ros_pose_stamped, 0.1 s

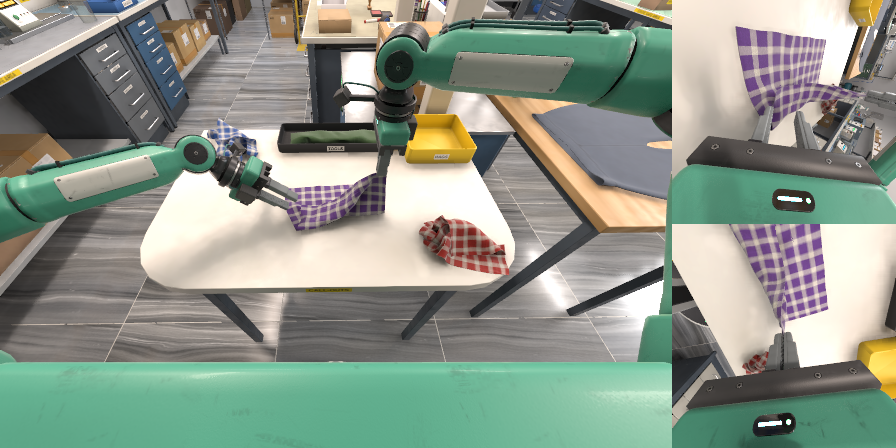R 550 -98 145, 0 1 -100, 100 0 0, 2. L 537 115 57, 1 -78 -63, -7 -63 78, 32. Base. Head 0 52. Camera 130 1 490, 61 0 -79, 0 -100 0
right_pose: {position: {x: 0.5495, y: -0.0984, z: 0.1448}, orientation: {x: -0.707, y: -0.707, z: -0.002, w: 0.003}}
right_gripper: {position: 0.0018}
left_pose: {position: {x: 0.5368, y: 0.1153, z: 0.0571}, orientation: {x: 0.901, y: -0.032, z: 0.019, w: 0.432}}
left_gripper: {position: 0.0319}
base: {forward: 0.0000, left: 0.0000, turn_left: 0.000}
head: {pan: -0.001, tilt: 0.908}

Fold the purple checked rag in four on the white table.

right_pose: {position: {x: 0.5496, y: -0.0985, z: 0.1447}, orientation: {x: -0.707, y: -0.707, z: -0.002, w: 0.003}}
right_gripper: {position: 0.0000}
left_pose: {position: {x: 0.5377, y: 0.1121, z: 0.0488}, orientation: {x: 0.894, y: -0.020, z: 0.015, w: 0.448}}
left_gripper: {position: 0.0349}
